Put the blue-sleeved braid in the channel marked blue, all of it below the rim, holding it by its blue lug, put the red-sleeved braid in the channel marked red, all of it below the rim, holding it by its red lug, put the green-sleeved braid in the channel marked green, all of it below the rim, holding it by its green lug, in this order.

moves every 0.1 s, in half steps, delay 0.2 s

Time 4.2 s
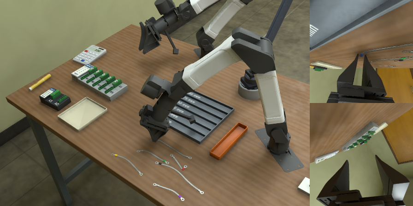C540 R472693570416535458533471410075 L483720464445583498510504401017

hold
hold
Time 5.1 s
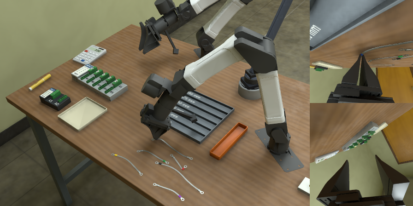C540 R472693570416535458533471410075 L485717463446584498510504401005

L526368476508516518500
L536376479507518516500
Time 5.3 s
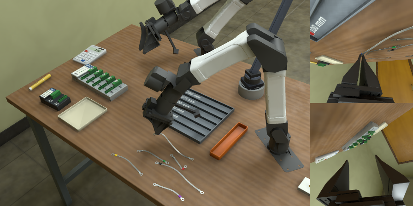C540 R472693570416535458533471410075 L486707461443582500508505400005

L550384493506518513500
L565394510505520510500
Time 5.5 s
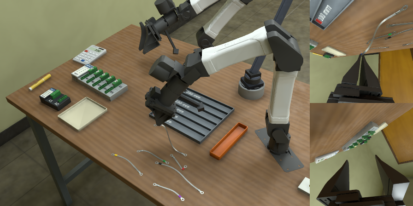C540 R472693570416535458533471410075 L488695458438578505503508400005

L583428534502518505500
L598462553500518500500
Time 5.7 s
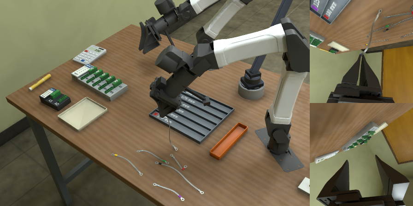C540 R472693570416535458533471410075 L493684457435575510497510401005

L606488571499520497500
L608504571499518497500
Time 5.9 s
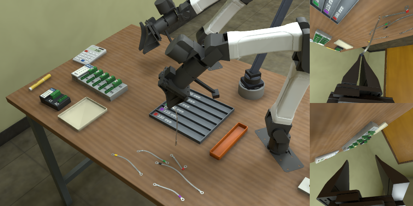C540 R472693570416535458533471410075 L500677460434574514491511401005

L604512570499516497500
L603514567497514497500
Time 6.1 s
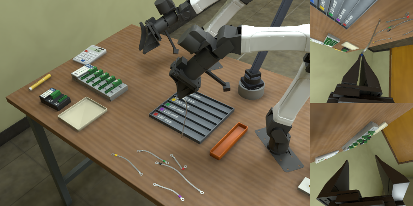C540 R472693570416535458533471410075 L509674467435573519483511402005

L599512561497510497500
L594510557497508497500
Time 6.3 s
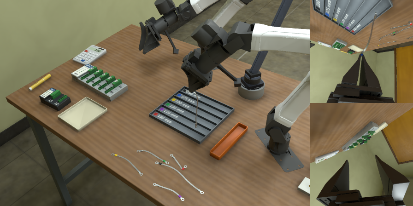C540 R472693570416535458533471410075 L519675474436573524477511403005

L581502552498504499500
L562496545
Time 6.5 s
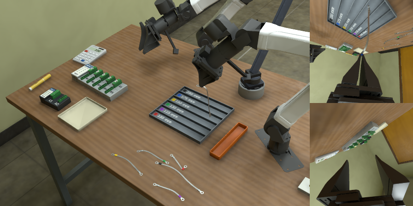C540 R472693570416535458533471410075 L528675482438574527472511405005

L540500528
L525502518
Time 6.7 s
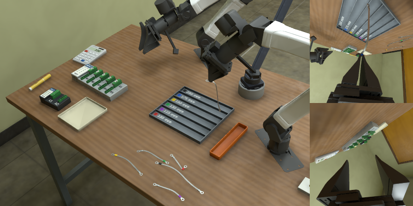C540 R472693570416535458533471410075 L536675488439574529470512405005

L511500511498498499500
hold
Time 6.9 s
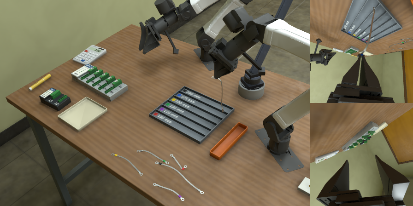C540 R472693570416535458533471410075 L540676491439574528470511405005

L501498498
hold
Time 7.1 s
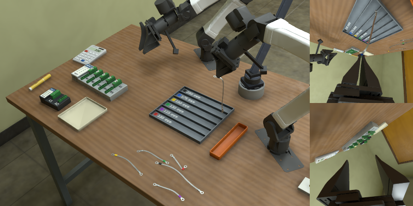C540 R472693570416535458533471410075 L542676493439574528470511405005

hold
hold
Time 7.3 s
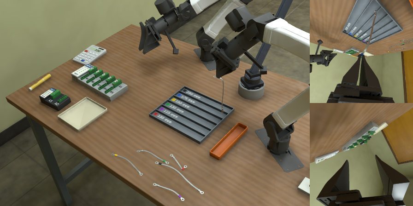C540 R472693570416535458533471410075 L542676493439575527470511405005

L497512503
L493528506
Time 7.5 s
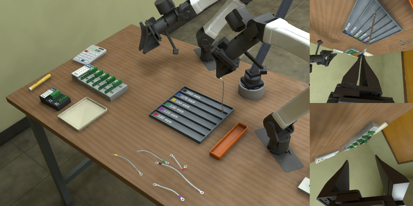C540 R472693570416535458533471410075 L542676493439575527470511405005

L486548514499500497500
L478560519497500497500
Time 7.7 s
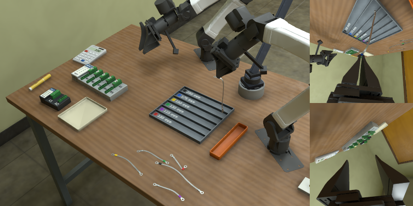C540 R472693570416535458533471410075 L542677493439575527470511405005

L468562526496500494500
L462558532496500494500
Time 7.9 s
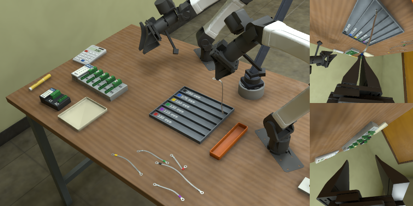C540 R472693570416535458533471410075 L541680494439575528470511405005

L456548541
L452542546499502497500
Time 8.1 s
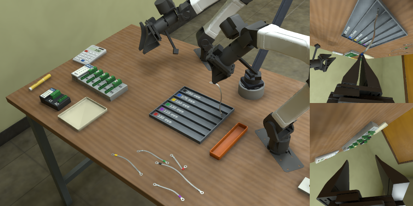C540 R472693570416535458533471410075 L538686496440576526471510405005

L452544546498502495500
L453544544496502494500
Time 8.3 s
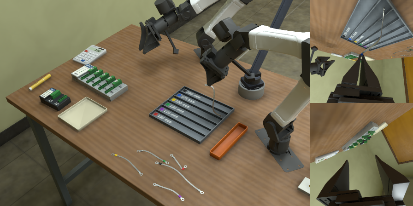C540 R472693570416535458533471410075 L534690500441577525471510405005

L452542546498502495500
L452540548499502497500
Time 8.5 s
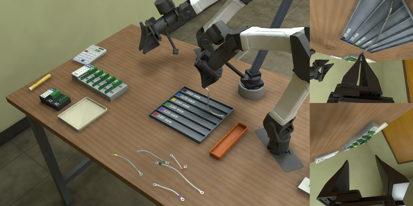C540 R472693570416535458533471410075 L530695504443578524471508405005

L451542550499502497500
L451542550498502495500
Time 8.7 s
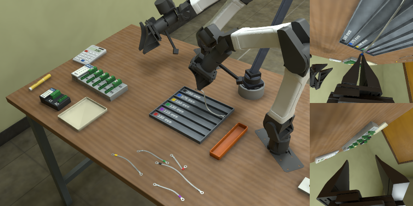C540 R472693570416535458533471410075 L526700507445580522472507404005

L450540547498502495500
L450534545
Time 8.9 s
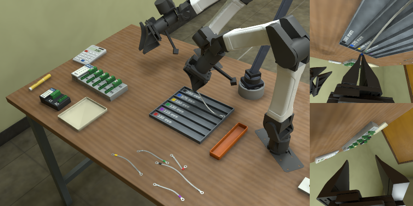C540 R472693570416535458533471410075 L522704512446581521472506404005

L462524537
L472516528
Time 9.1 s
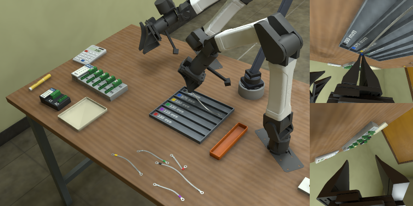C540 R472693570416535458533471410075 L518709516447583520472505404005

hold
L487502512
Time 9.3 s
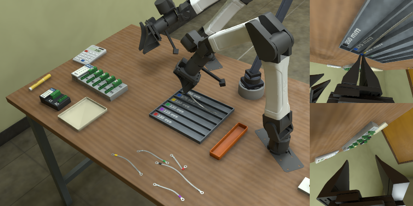C540 R472693570416535458533471410075 L514712519448583520472505404005

hold
hold
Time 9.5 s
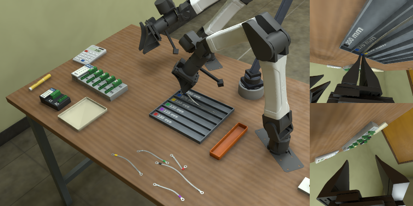C540 R472693570416535458533471410075 L513712520448583520472505404005

hold
L488510510503502499500
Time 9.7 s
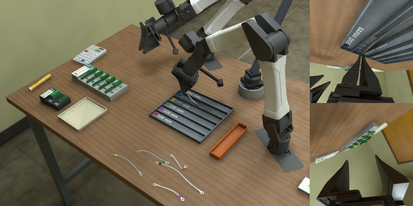C540 R472693570416535458533471410075 L513712520448583520472505404005

L487522512
L492532505501502498500
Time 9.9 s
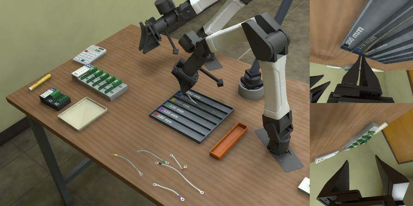C540 R472693570416535458533471410075 L513713520448583520472505404005

L498536499499502497500
L502536494
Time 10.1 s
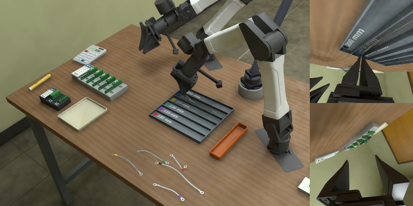C540 R472693570416535458533471410075 L512715521448583520472505404005

L504532495
hold
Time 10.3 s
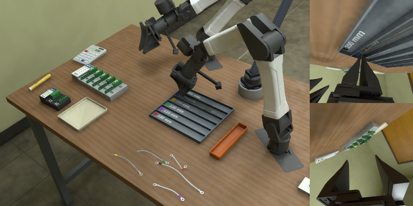C540 R472693570416535458533471410075 L512717521448583520472505404005

L501518496
hold
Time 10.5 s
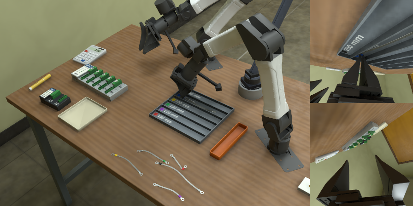C540 R472693570416535458533471410075 L512718521448583520472505404005

hold
L504518495500502496510
L504518495500502496508
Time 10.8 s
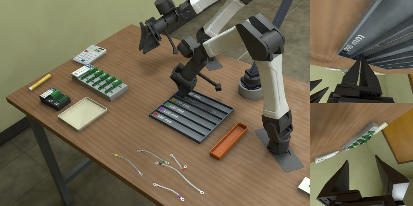C540 R472693570416535458533471410075 L512718521448583520472506404005

hold
hold
